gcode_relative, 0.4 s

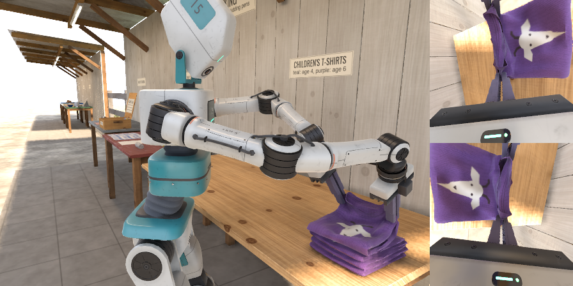R 695 -138 142, 29 41 -86, 73 49 48, 7. L 594 -4 141, 48 17 -86, -67 -56 -48, 6. Base. Camera 250 -997 506, -9 98 -18, 100 9 0

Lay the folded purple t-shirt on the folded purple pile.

T1 G91 G1 X7.8 Y6.0 Z-16.3 A2.4 B-2.8 C-0.5 S4.5
T2 G91 G1 X7.2 Y6.4 Z-16.2 A2.0 B-2.8 C0.2 S3.8
